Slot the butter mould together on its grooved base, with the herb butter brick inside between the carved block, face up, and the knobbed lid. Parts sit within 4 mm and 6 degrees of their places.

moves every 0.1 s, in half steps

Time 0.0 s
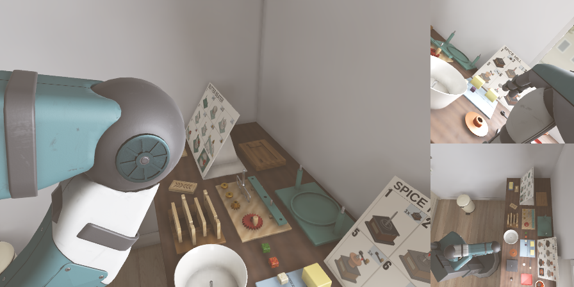C529 R470622304540588525580453537096t515488623i521606624m504606625e483526306

hold
Rt500498499i500502499
Rt500492497i500509496m500505498
Rt499485492i500517490m500513493
Rt500481487i500522484m500519487
Rt502483487i500517487m500518486
Rt502490491i500510490m500512490
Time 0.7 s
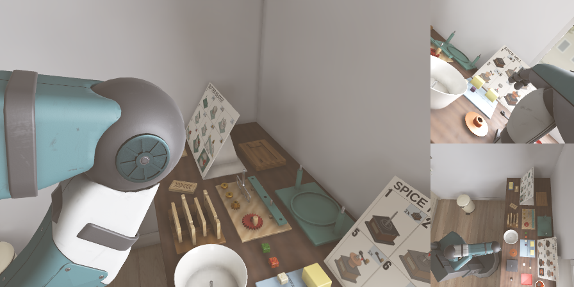C529 R470622304540588525580453537096t515468611i521625612m504624614e483526306

Rt500496496
Rt498499498
Rt499499499m500501499
B500500503
B500500511
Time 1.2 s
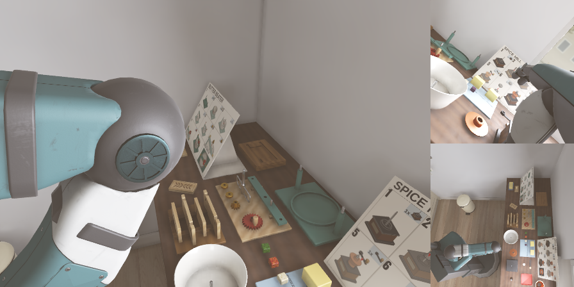C529 R470622304540588525580453538096t515464607i521630607m504630608e483526306

B500500523
B500500534
B500500545
R498500501 B500500554
B500500562
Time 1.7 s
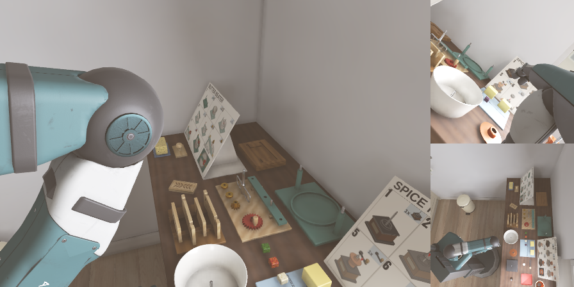C529 R463622313536588530574453548096t515463607i521630607m504630608e475526317

B500500569
B500500574
B500500579
B500500580
B500500580
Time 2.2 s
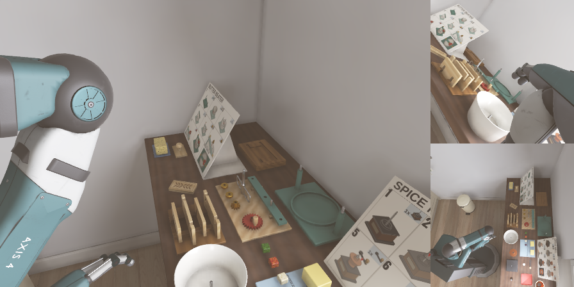C529 R444622327527588539558453566096t515463607i521630607m504630608e455526335

B500500579
B500500576
B500500572
B500500566
B500500559
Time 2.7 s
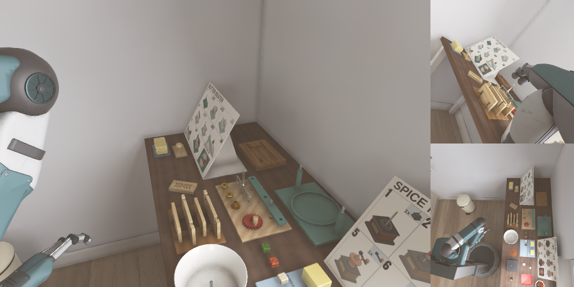C529 R423622336515588545538453580096t515463607i521630607m504630608e431526346

B500500549
B500500540
B500500529
B500500518
B501500507
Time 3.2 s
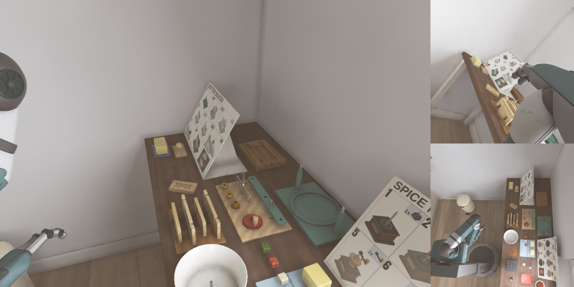C529 R412622338509588547527453584096t515463607i521630607m504630608e419526349

R503500501 B507500501
B518500499
B530500500
B541500500
B551500500
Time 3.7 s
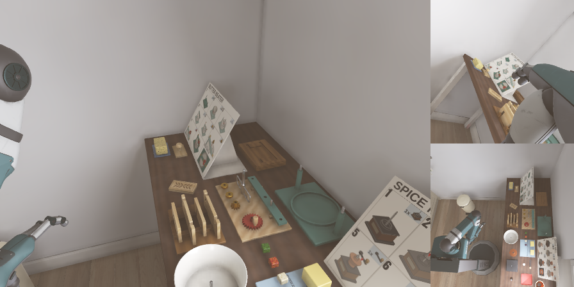C529 R408622349509588547527453584096t515463607i521630607m504630608e415526360

B559500501
B564500501
B566500501
R498500501 B566500501
B565500501
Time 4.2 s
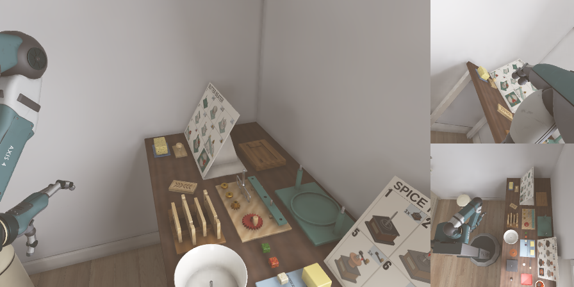C529 R398622381509588547527453584096t515463607i521630607m504630608e405526392

B560500501
B553500501
B544500501
B533500501
B522500500
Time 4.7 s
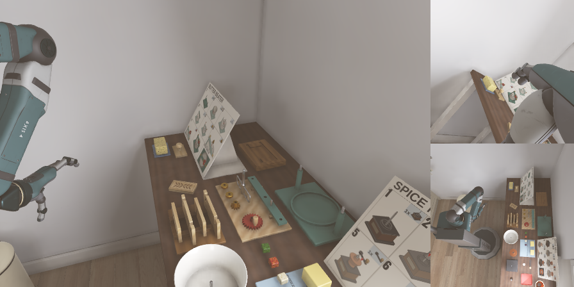C529 R390622406509588546526453584096t515463607i521630607m504630608e397526417

B510500500
B503500497
B502500492
B504500485
B507500479
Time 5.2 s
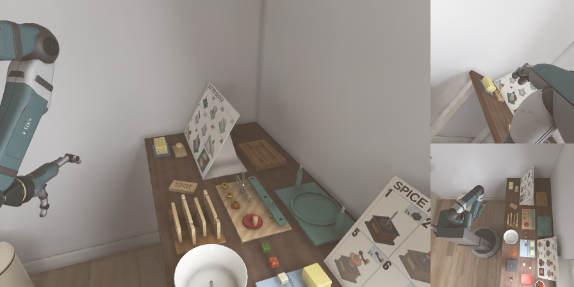C529 R390622409510588546528453584096t515463607i521630607m504630608e398526420

B509500473
R502500499 B511500467
B513500461
B515499456
B517499450
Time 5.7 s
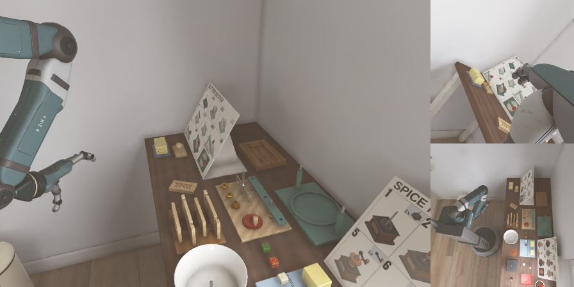C529 R400622413516588545539453579096t515463607i521630607m504630608e408526423

B518499446
B520499441
B521499436
B523498432
B524498428
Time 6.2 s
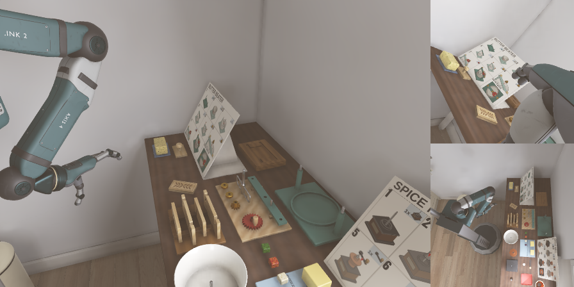C529 R417622417525588540555453569096t515463607i521630607m504630608e427526425

B526498426
R502500499 B527498423
B527498419
B528498417
B529498415
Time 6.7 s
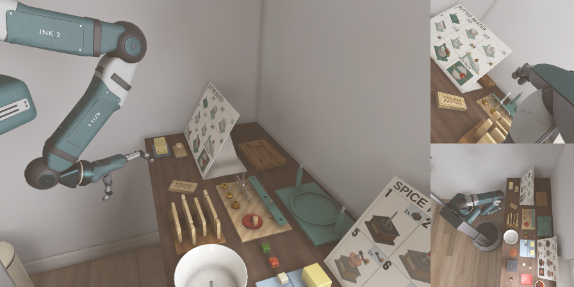C529 R440622416536588531573453550096t515463607i521630607m504630608e452526420

B529497413
R503500501500500500500 B529497412
B530497414
B529497416
B529497415
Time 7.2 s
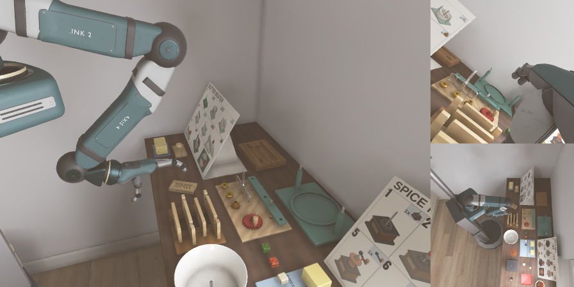C529 R464622408544588518585453524096t515463607i521630607m504630608e477526408

B529497416
R499500498 B529497417
B528497418
B527497421
B525498425
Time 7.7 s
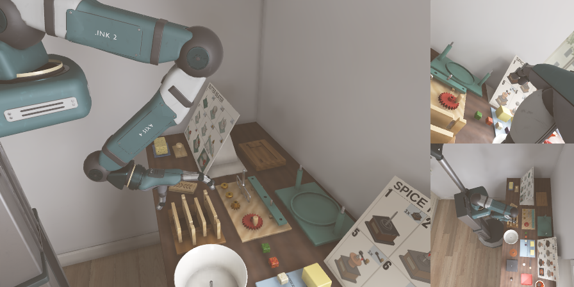C529 R483622393547588503588453496096t515463607i521630607m504630608e495526389

B525498428
B524498430
B522498433
R500500500 B521498437
B519498442
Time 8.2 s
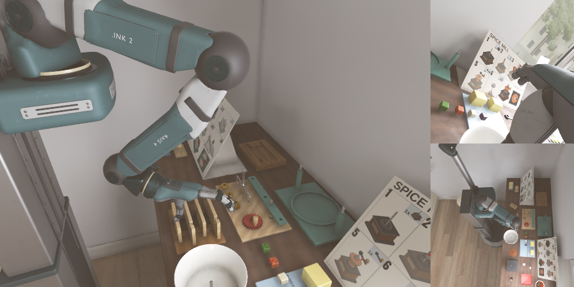C529 R495622377547588491584453474096t515463607i521630607m504630608e506526370

B517498447
B516498452
B514498458
R500500500 B512498464
B510499469
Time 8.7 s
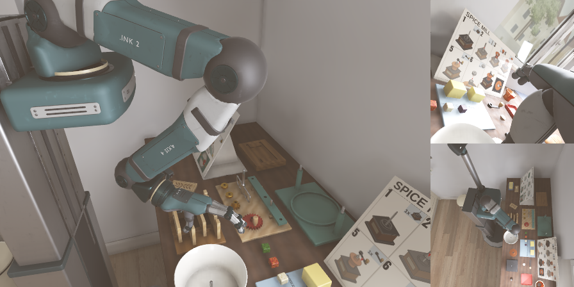C529 R500622365544588484579453460096t515463607i521630607m504630608e510526356

B509499474
B506499480
B504499486
R499500503 B502499492
hold
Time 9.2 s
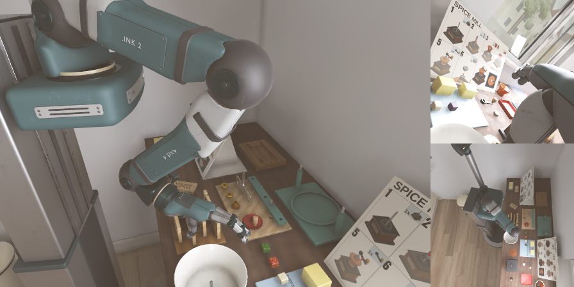C529 R502622360543588481576453456096t515463607i521630607m504630608e511526351

hold
R502500504501498502500 B500500500
R510496520504490507500
R520492539507482514500
R528490555508476521500
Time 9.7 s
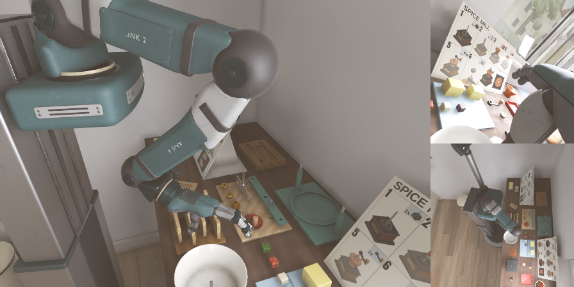C529 R504622365540591486581458460096t515463607i521630607m504630608e514522356

R533490569508470521500
R536492580510468515500
R539496590510468511500
R542500596509468509500
R541500598508468507500
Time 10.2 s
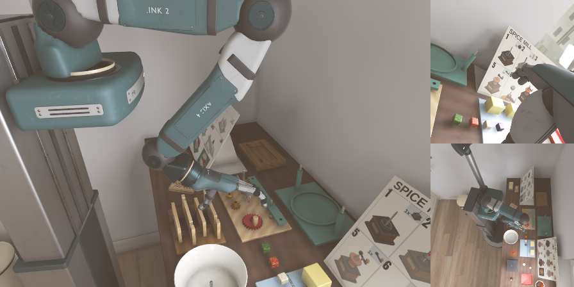C529 R513620386529596503594472482096t515463607i521630607m504630608e522507381

R542500600509470504500
R542502600509472504500
R542502602508474507500
R542500602506476508500
R542500600506480508500
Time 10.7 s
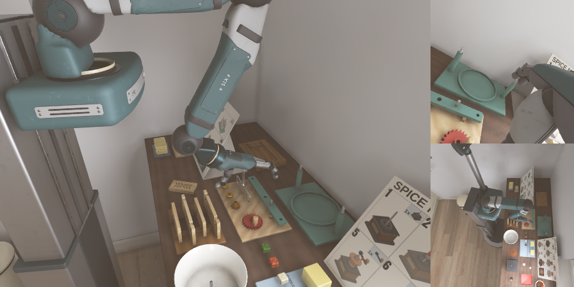C529 R524621413521597516597478505096t515463607i521630607m504630608e520496406

R542500600506482508500
R542500602506484508500
R542500602506484508500
R540502601506486508500
R542500600506488508500
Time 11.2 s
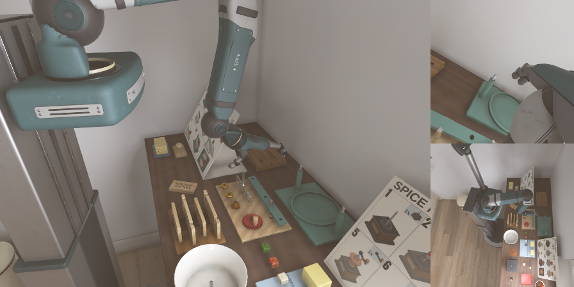C529 R535622439511597523597485519096t515463607i521630607m504631608e513488423

R542500600505490509500
R542500600505490509500
R542502600504492507500
R542502600504494507500
R541500598503494510500
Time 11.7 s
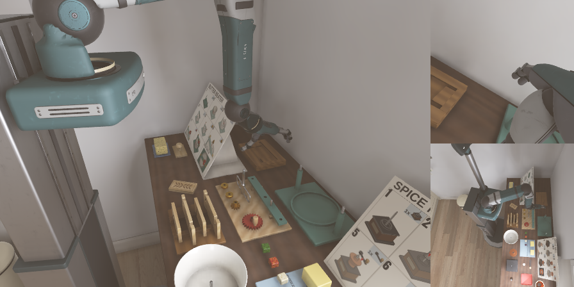C529 R546622466501596527596492526096t515463607i521630607m504630608e507488434

R541500598503496510500
R542500600504496507500
R540500596504496507500
R536502585501498506500
R529500566503498505500
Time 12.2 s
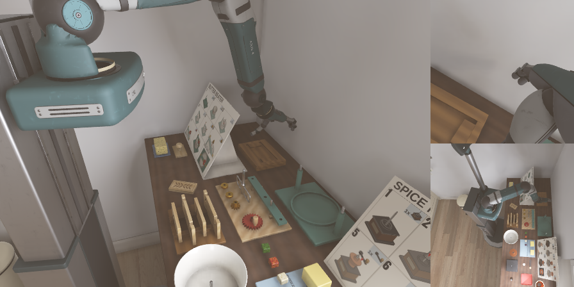C529 R557623493492596528596500529096t515463607i521630607m504630608e503496442

R516500537
hold
hold
R499498498500500500500
hold
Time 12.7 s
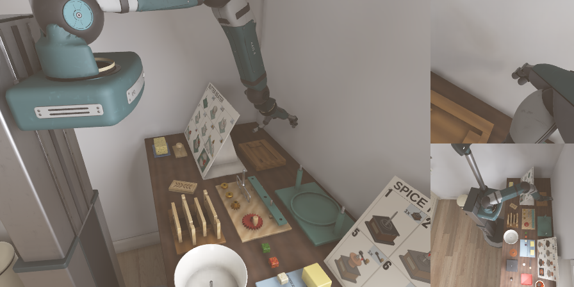C529 R558623496491595529596500529096t515463607i521630607m504630608e503497442

R500500500
hold
R500508500e500510500
R500524500e500524500
R500540500e500540500
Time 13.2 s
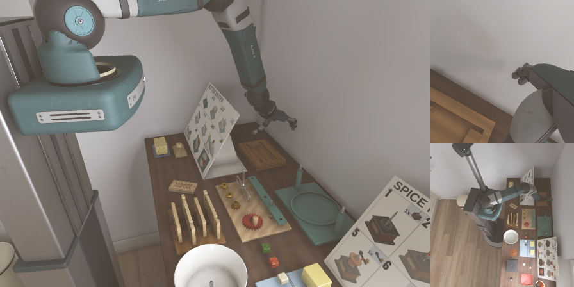C529 R558626496491595529596500529096t515463607i521630607m504630608e503499442

R500550500e500550500
R500556500e500554500
R500550500e500552500
R500546500e500546500
R500542500e500544500
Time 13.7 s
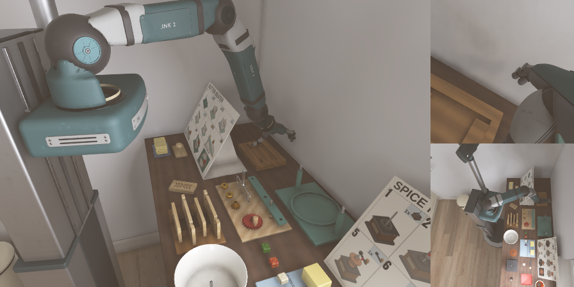C529 R558640496491595529596500529096t515463607i521630607m504630608e503513442

R499538498e500540500
R499528498e499528498
hold
hold
hold
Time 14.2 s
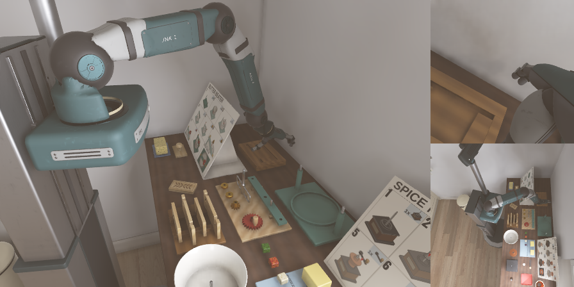C529 R558644496491595529596500529096t515463607i521630607m504630608e503518442

hold
hold
R496530513
R490556525503498501500
R488566526
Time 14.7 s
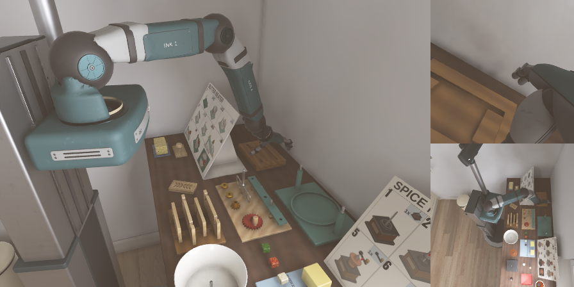C529 R557652500490595530595500530096t515463607i521630607m504630608e502525444

R492560520502498499500
R495548512
R496538506502500499500
R498532501
R500530500
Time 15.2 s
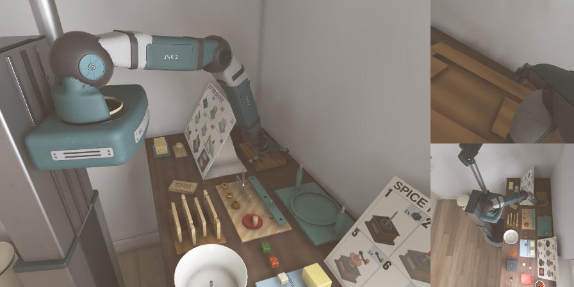C529 R556663502490595530595500531096t517463606i521630607m504630608e501538445

R502518499t499501500
Rt498505505i500493506m500495505
Rt498506505
R504512496i500493505m500494504
Rt499500500i500497502m500494505
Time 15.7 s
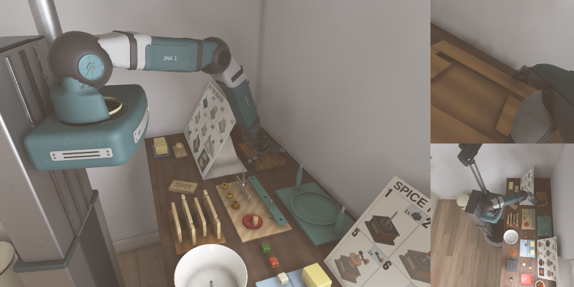C529 R555664503489595530595502531096t516464607i521625612m504625613e501539445

Ri500498501m500494504
Rt500501501i500497502m500500499
Rt500506504i500494503m500500499
Rm500499499
Rm500497501
hold
R504506496
R504500498
R510500497497496495500
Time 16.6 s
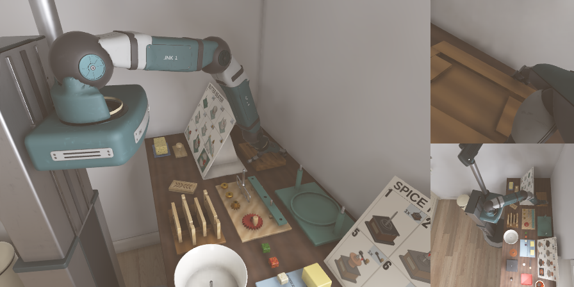C529 R555663503489595530595502531096t515464607i521623613m504623614e501539445

R520500495492490493500
R527500491489488492500
R529502492489488492500t496505504i501499501m500501500
R529506495489486492500t496506504i500499501
R529506495489486492500
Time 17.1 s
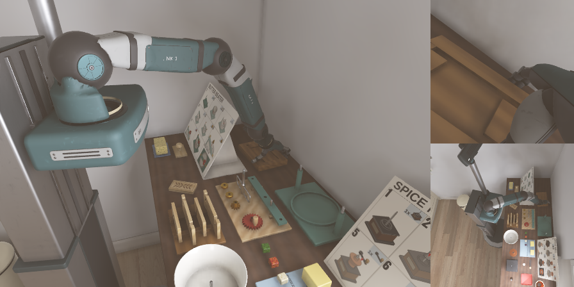C529 R560662502490598520592501540096t520464607i521619615m504622615e502540444

R529506492489486492500i500499500
R530508494491486491500t495506504
R527510495491486491500t495507505i500499500m500499500
R521510496493486490500t496508506
R512510496495490491500i500498501
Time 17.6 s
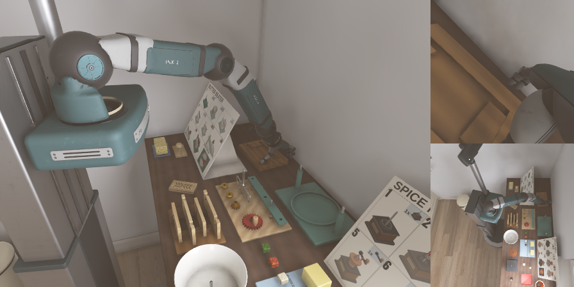C529 R566662500492599509587502550096t519463606i521618615m504622615e503543442

R505510497t496509506m500499500
Rt496509506i500498501
Rt496510507i500498501m500499501
Rt496511508i500498501m500499501
Rt496511508i500498501m500498501
